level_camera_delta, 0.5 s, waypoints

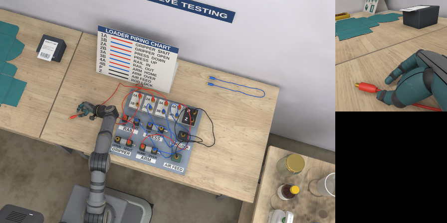R -437 1943 575, -71 62 -33, -42 0 91, 7, tips 13 25 105, 13 53 105, 6 37 62. Base. Camera 1957, 2 96 29, 100 -2 0

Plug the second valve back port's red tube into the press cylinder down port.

R491513496500499500498t500503500i500498500m500500500 B500500500
